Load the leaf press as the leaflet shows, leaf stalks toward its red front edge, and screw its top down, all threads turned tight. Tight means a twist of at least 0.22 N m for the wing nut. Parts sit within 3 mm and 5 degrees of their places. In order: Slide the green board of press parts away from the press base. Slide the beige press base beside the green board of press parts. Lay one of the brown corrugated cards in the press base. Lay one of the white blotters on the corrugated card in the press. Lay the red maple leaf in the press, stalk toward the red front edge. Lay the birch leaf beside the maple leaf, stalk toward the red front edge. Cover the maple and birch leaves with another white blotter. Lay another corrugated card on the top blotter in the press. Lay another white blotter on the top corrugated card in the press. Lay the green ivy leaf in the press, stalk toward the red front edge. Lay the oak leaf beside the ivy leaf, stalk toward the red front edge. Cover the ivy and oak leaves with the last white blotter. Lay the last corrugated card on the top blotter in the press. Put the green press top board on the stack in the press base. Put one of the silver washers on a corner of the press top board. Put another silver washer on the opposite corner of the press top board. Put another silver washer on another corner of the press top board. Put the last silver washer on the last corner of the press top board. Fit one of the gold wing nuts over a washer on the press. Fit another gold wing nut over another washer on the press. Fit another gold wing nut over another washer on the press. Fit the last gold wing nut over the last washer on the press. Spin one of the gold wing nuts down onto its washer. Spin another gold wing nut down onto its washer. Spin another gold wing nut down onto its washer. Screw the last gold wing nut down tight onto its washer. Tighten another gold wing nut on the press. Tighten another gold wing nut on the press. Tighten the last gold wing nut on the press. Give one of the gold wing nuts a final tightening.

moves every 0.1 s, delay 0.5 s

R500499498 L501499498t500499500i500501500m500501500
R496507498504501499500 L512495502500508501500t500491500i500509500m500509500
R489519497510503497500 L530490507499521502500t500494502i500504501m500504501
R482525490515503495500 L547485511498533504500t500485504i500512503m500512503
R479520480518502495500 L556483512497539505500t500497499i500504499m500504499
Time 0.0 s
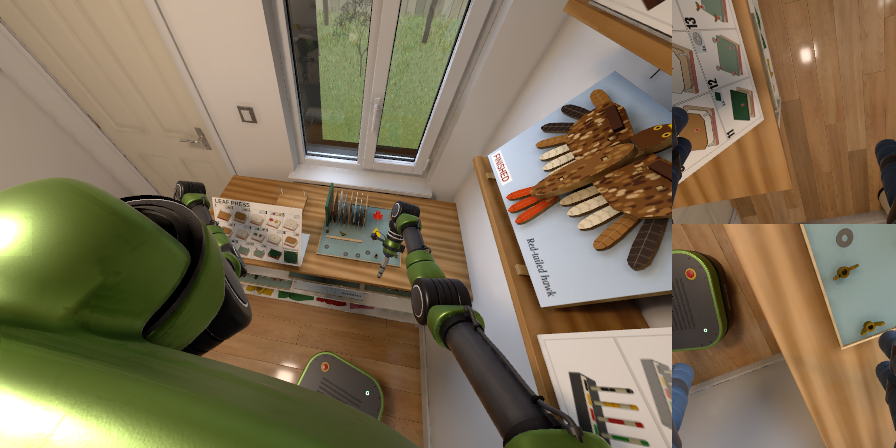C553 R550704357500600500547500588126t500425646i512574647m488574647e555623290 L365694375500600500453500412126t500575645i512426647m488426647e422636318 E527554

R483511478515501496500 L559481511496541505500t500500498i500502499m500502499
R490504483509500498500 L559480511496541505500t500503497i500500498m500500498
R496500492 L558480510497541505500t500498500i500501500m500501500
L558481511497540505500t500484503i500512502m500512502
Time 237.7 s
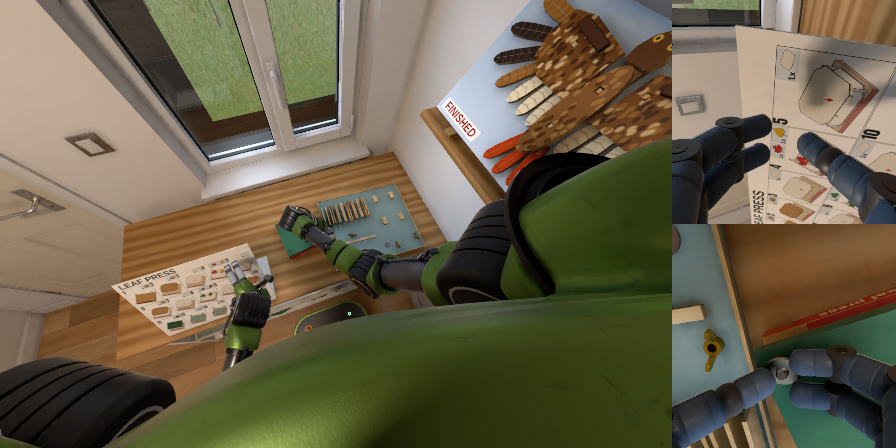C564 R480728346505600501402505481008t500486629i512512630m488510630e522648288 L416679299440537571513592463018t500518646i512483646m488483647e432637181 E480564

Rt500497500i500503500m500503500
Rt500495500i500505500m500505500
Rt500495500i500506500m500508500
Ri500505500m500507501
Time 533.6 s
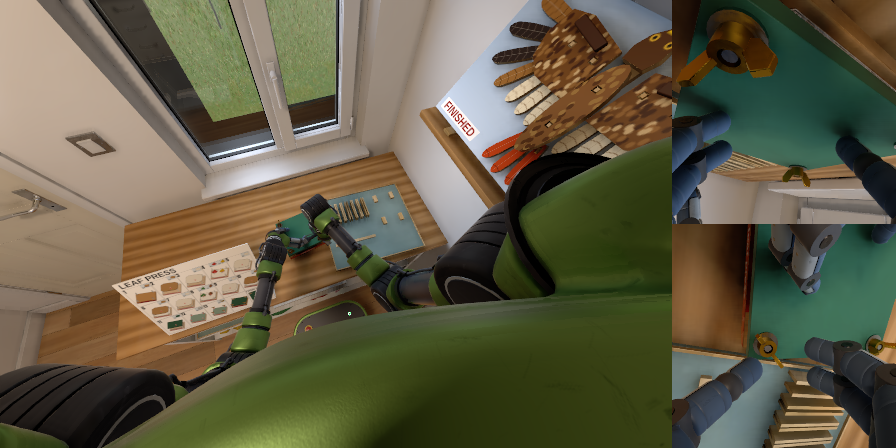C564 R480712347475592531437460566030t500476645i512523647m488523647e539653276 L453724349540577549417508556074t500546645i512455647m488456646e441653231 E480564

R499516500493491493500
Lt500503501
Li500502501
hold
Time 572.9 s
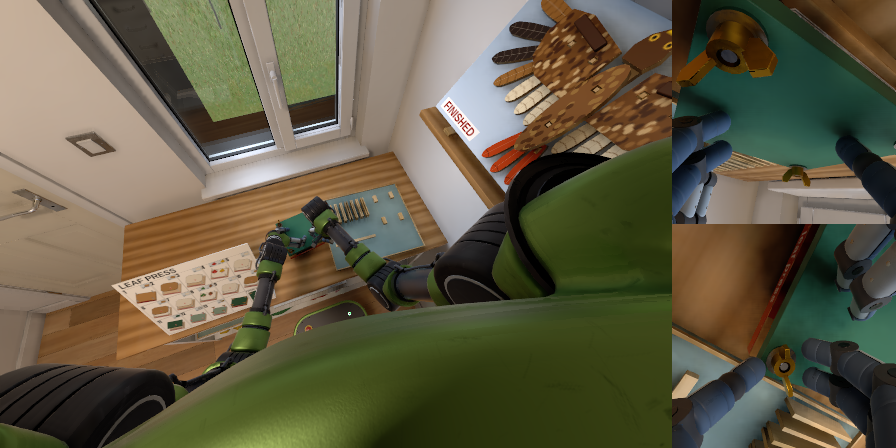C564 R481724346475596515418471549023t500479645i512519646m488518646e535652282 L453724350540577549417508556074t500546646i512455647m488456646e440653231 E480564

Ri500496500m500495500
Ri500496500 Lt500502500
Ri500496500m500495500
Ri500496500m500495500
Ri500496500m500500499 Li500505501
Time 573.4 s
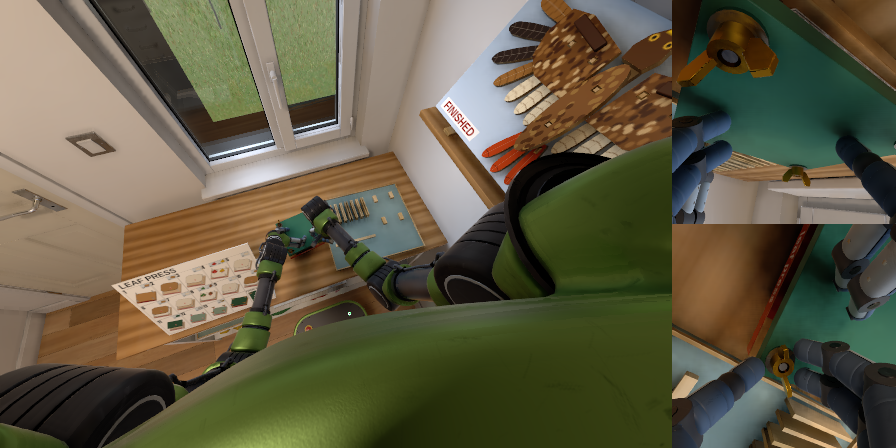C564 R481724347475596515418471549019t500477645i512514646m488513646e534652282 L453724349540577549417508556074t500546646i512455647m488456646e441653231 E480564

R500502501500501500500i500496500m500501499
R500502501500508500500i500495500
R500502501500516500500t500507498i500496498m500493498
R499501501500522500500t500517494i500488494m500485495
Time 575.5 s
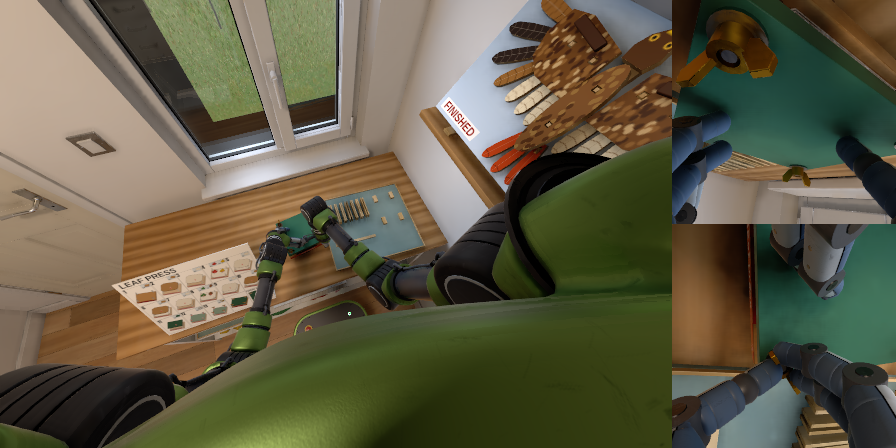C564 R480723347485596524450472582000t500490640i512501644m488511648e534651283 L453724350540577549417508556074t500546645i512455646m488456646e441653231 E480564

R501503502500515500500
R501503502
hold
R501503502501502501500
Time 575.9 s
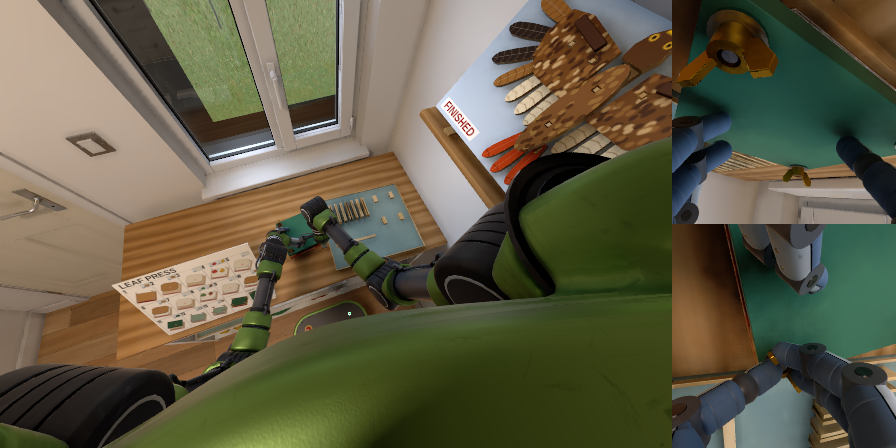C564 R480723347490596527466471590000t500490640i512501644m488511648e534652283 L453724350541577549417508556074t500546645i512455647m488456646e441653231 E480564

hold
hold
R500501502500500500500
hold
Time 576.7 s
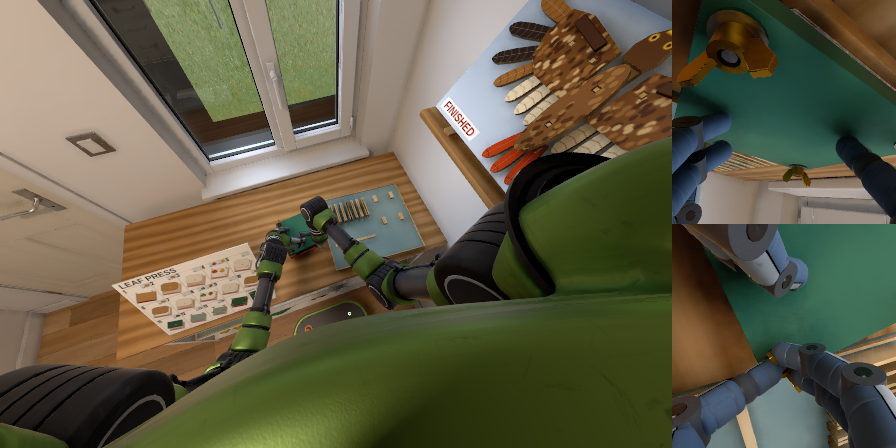C564 R480723347494596528480471594000t500490640i512500644m488512649e534651283 L453724350541577549417508556074t500546646i512455647m488456646e441653231 E480564

hold
hold
Rt500516492i500487492m500472485
R501502502501498501500t500508497i500494497m500485494
R502503502501495501500t500499500i500501500m500501500
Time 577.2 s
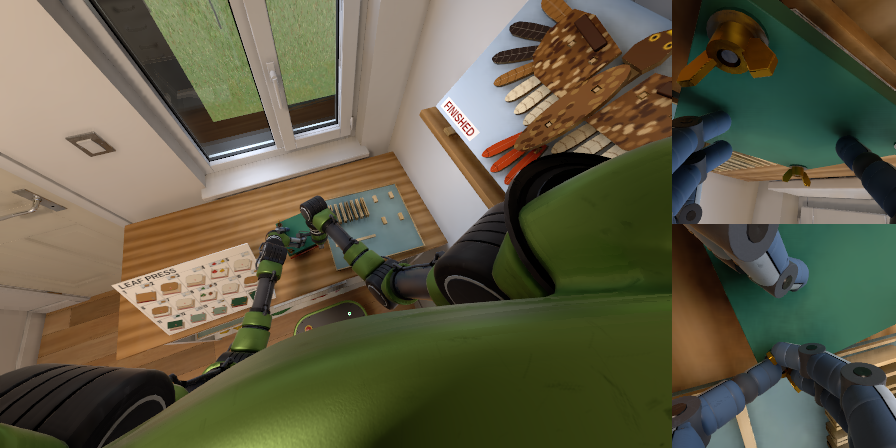C564 R480723347494596527478472593000t500490640i512500644m488511648e533651283 L453724349540577549417508556074t500546646i512455647m488456646e441653231 E480564

R502503502501492501500t500498500i500502500m500502500
R502503502501491501500t500497501i500503500m500503500 Lt500502500
R502499502501491501500t500495501i500503499m500503499
R501494502501492500500t500486504i500515501m500512499
R500482502501494501500t500480505i500521501m500511499
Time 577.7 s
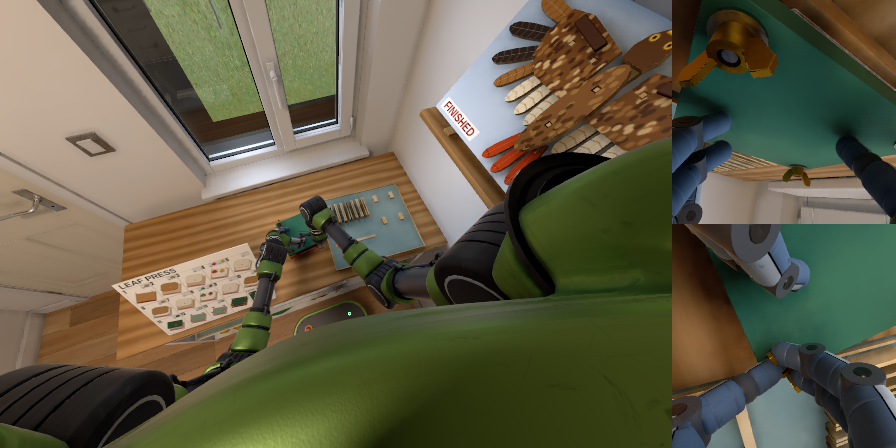C564 R480723347493596527476472593000t500490640i512501645m488512649e534651283 L453724350540577549417508556074t500546646i512455647m488456646e441653231 E480564

R499471503503493502500i500519502m500508499 Li500505501
R498464506508487506500t500494502i500510501
R497465511514477509500t500502501i500503501m500500499
R494473517515468509500t500506500 Lt500501501
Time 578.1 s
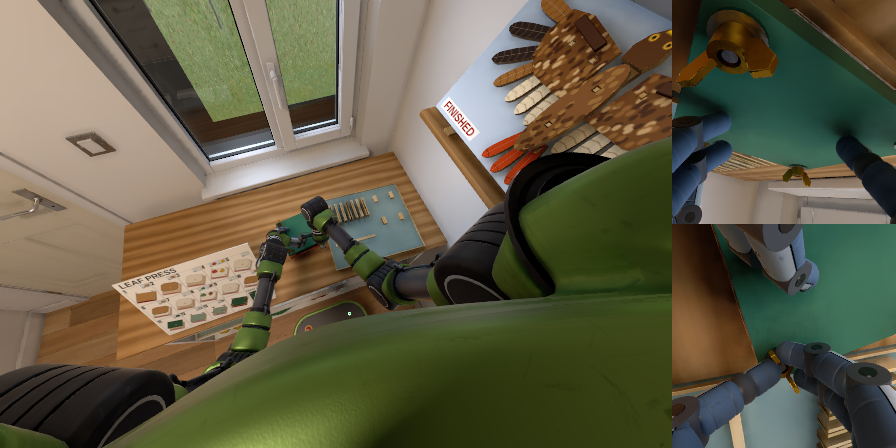C564 R480723347490596528468471590005t500487640i512505645m488515648e535652282 L453724350541577549417508556074t500546645i512455647m488456646e441653231 E480564

R492481522512462506500
R490490526507460501500
R489495529504459497500t500501500
R489499530502458494500
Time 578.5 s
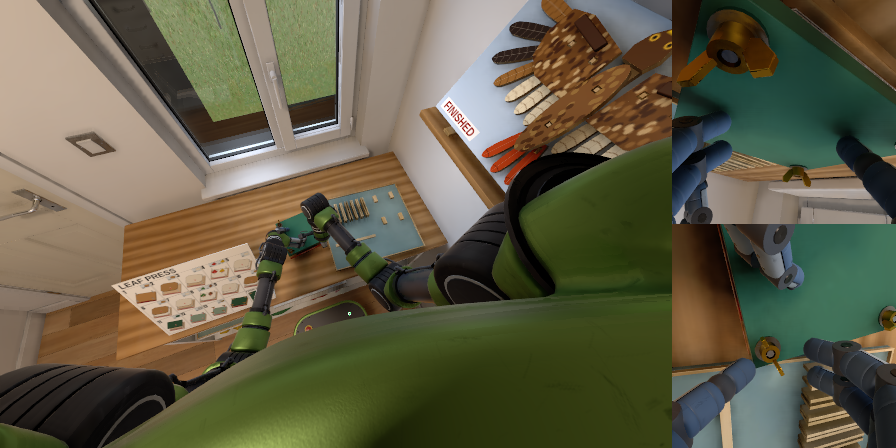C564 R480714348483593531459464584036t500471645i512523646m488524647e538652278 L453724349540577549417508556074t500546645i512455646m488456646e441653231 E480564

R490500530501458493500
R490501530500458492500
R490501530499458492500 Lt500501500
R489502529499458491500
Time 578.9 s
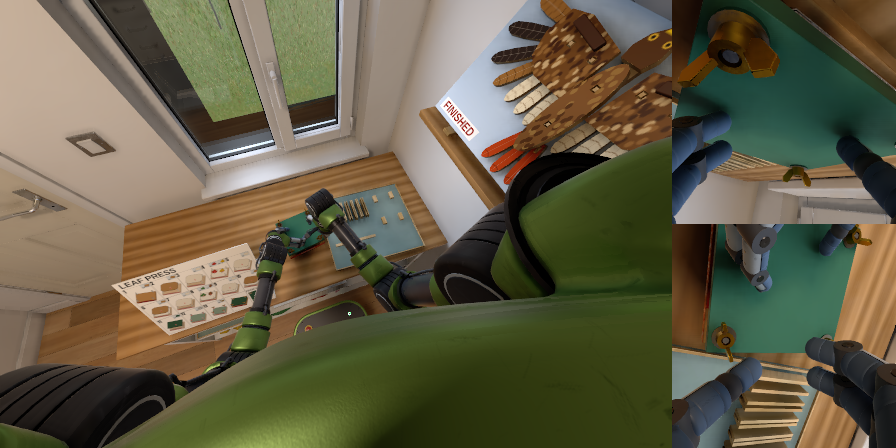C564 R476707355463587531432451555030t500476645i512523647m488523647e536652280 L453724350540577549417508556074t500546646i512455646m488456646e440653231 E480564

R489503528500458491500
R488506527500458492500
R488510526500458492500
R486520523500458493500 Li500506502
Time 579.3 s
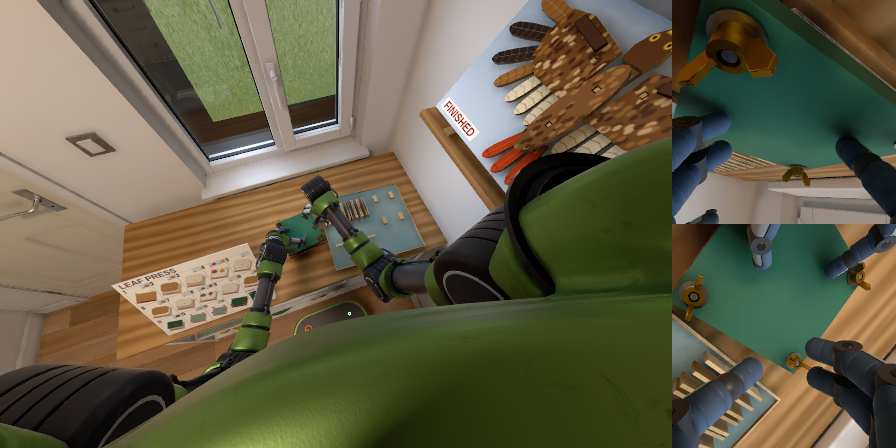C564 R473707365459591510410458510030t500476645i512523647m488523647e529649291 L453724349540577549417508556074t500546646i512455646m488456646e440653231 E480564

R486528519500461494500
R489525512500472496500
R495515507500485498500
Lt500502501
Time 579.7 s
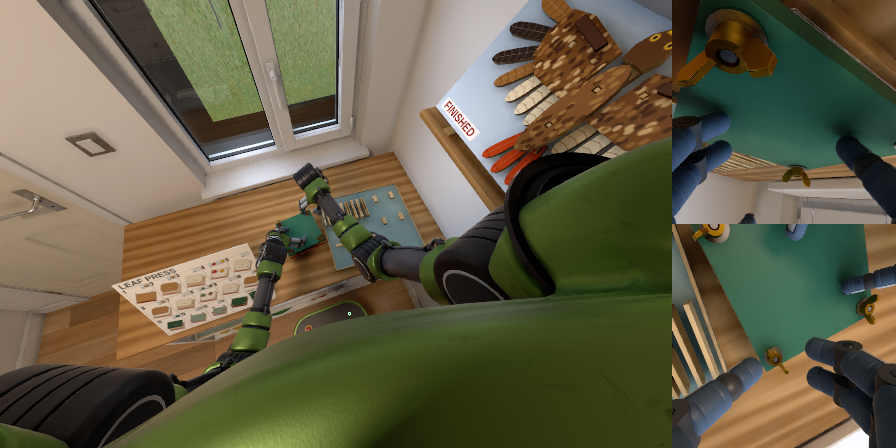C564 R470708372466594493411466471030t500476645i512523647m488523647e521643303 L453724349540577549417508556074t500546645i512454646m488456646e441653231 E480564

Li500507502
hold
hold
R500504501
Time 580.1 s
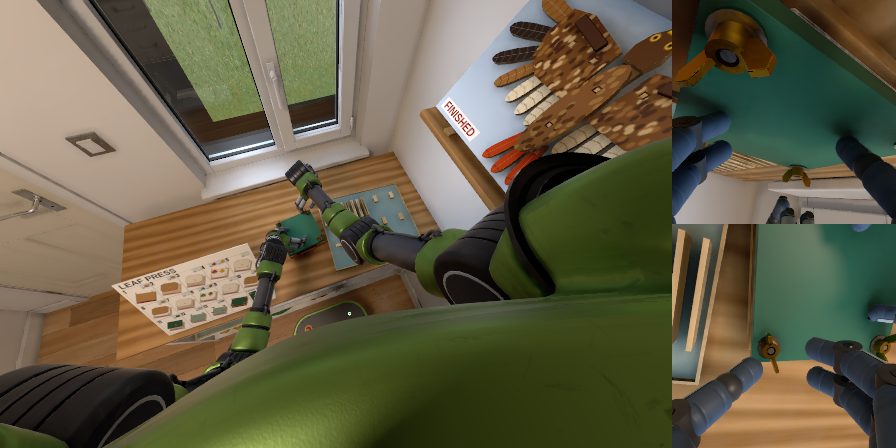C564 R466716378478596480428471437030t500476645i512523647m488523647e515638311 L453724349541577549417508556074t500546645i512454646m488456646e441653231 E480564

R500507501500499501500
R500511500
R501514500 L500516497
R501516501 Li500507501
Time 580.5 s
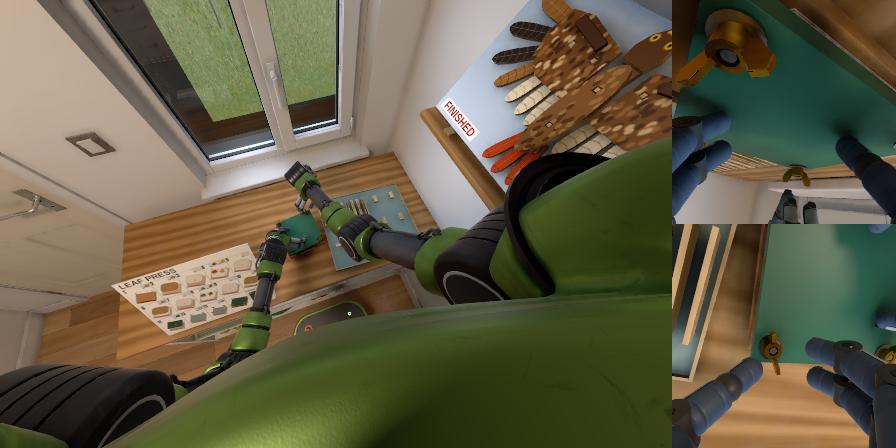C564 R466716378479596480429471436030t500476645i512523647m488523647e514638311 L453724349541577549417508556074t500546646i512455647m488456646e441653231 E480564

R501517501
R500512501
hold
hold
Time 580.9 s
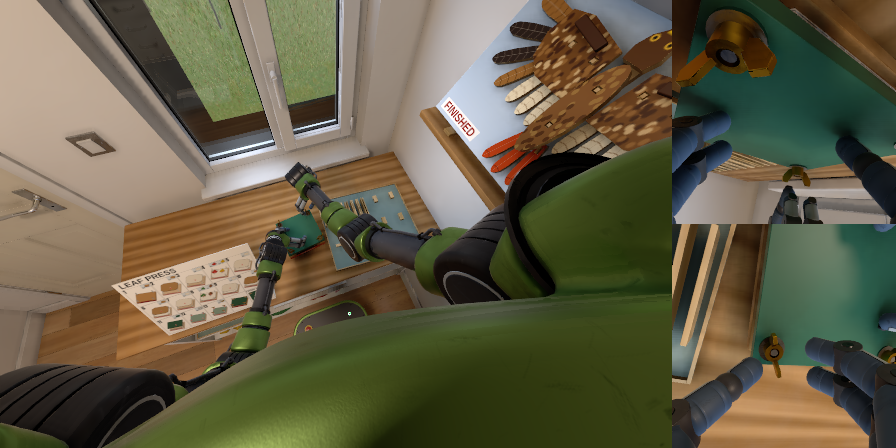C564 R466719378478596480430471435030t500476645i512523647m488523647e515638311 L453724349541577549417508556074t500546646i512455647m488456646e441653231 E480564

hold
R500502501t500503500i500496500m500496500
R500503502500501500500t500504500i500495500m500495500
R500503502i500495500m500495500
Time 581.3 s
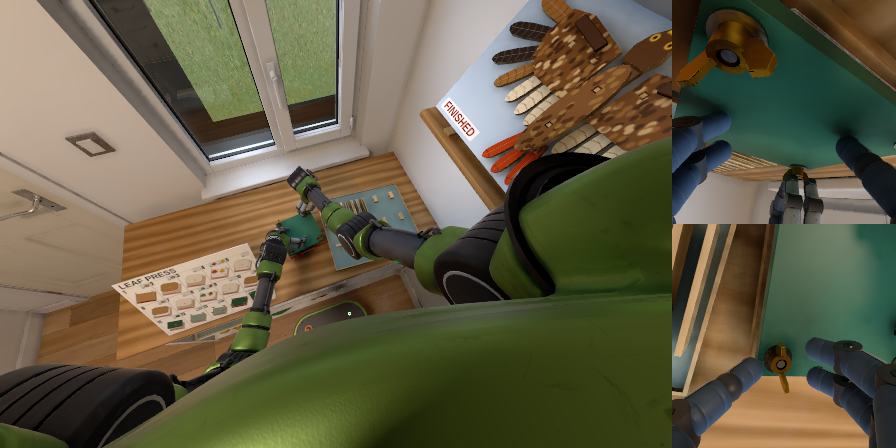C564 R466723378478596480430470435030t500476645i512523647m488523647e514636312 L453724349540577549417508556074t500546646i512455647m488456646e441653231 E480564

Rt500504500i500495500m500495500
Rt500504500i500495500m500495500 Li500507501
Rt500504500i500495500m500495500
Rt500499500i500495500m500495500
Ri500495500m500495500
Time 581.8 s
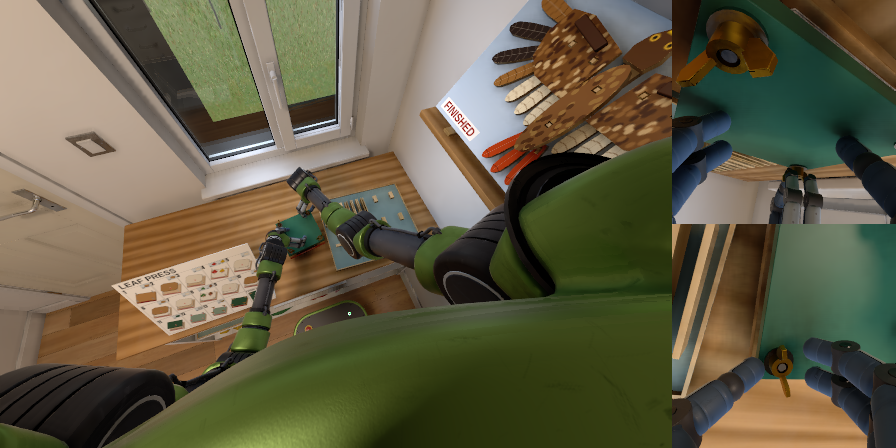C564 R466724378478596480429471436023t500479645i512519647m488519647e513636312 L453724349540577549417508556074t500546646i512455647m488456646e441653231 E480564

Ri500495500m500495500
Ri500494500m500495500
Ri500494500m500495500
Ri500494500m500499500
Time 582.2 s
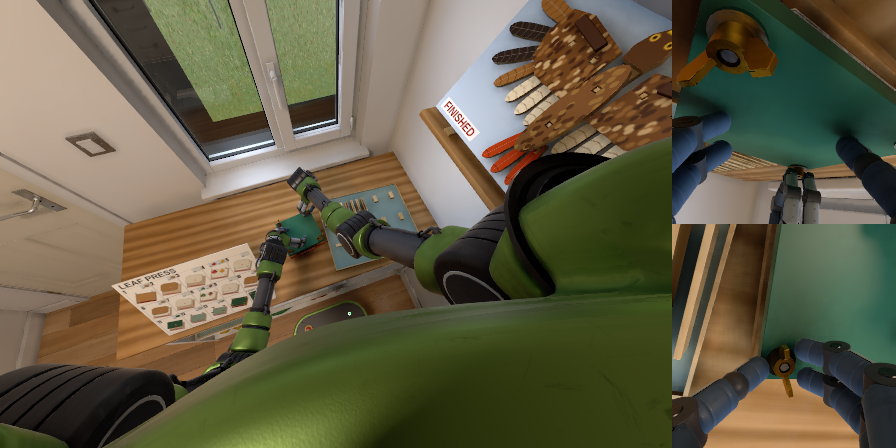C564 R466724378478596481429471436016t500481646i512514647m488514647e513636313 L453724349540577549417508556074t500546646i512455646m488456646e440653231 E480564

Rt500507498i500495497m500494497
R500502501500501500500t500517493i500488493m500487493
R501502501500507500500t500527487i500481488m500479489
R500501500500513500500t500529485i500478488m500479489
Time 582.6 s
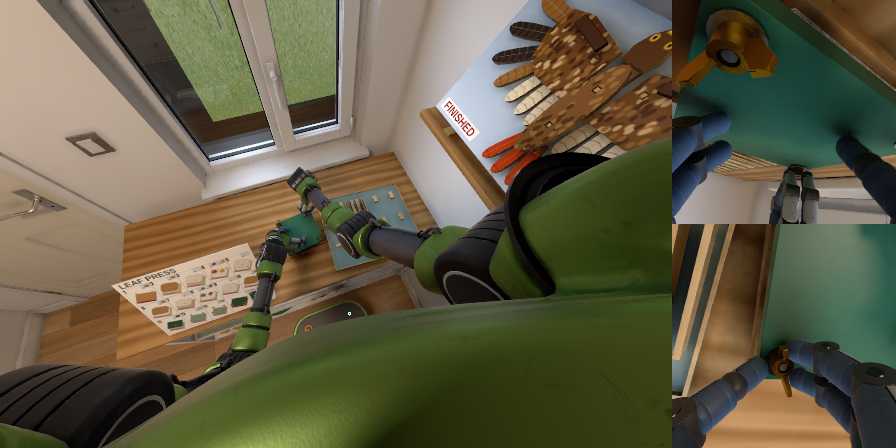C564 R466724378478596481429471436012t500479645i512508648m488510647e513636313 L453724349540577549417508556074t500546646i512455646m488456646e441653231 E480564

R500501500500518500500m500478488
R500501499499520500500
R500501500499521501500i500480489m500477488
R500501500499521501500i500482489m500476487
R500501500499521501500i500483490 Lt500502500
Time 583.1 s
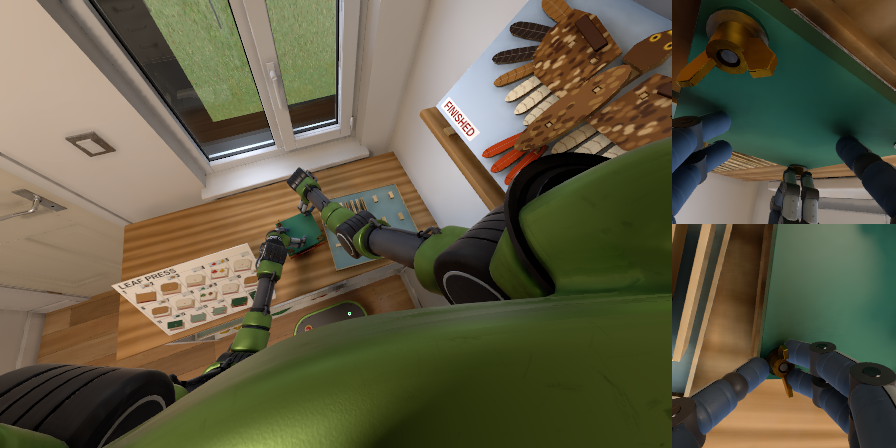C564 R466724378477596483425471440009t500481644i512507646m488508646e513636312 L453724349540577549417508556074t500546646i512455646m488456646e441653230 E480564

R500501500499521501500t500527487i500484491m500474486
R499501500498522501500m500473485
R500501501500499500500i500485492m500471484
Ri500486492m500470483
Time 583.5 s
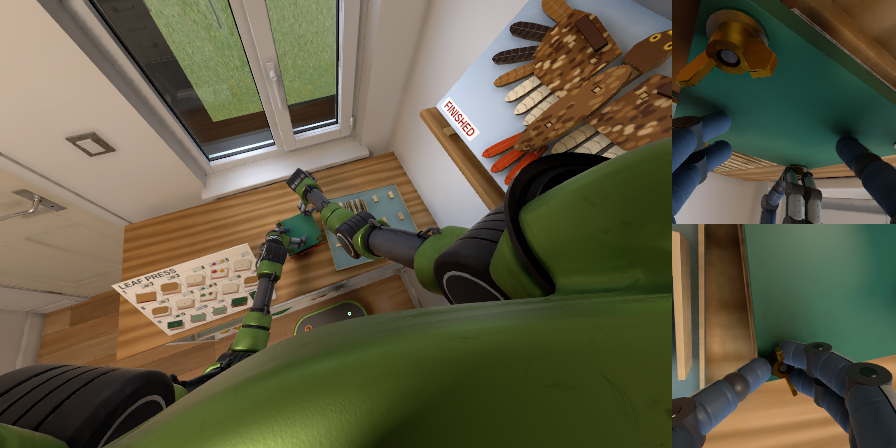C564 R466724378473596490412472461008t500482644i512504645m488510647e513636312 L453724349540577549417508556074t500546646i512455646m488456646e441653231 E480564

Rm500469483
Rt500526487 Lt500501501
Rm500471484
hold
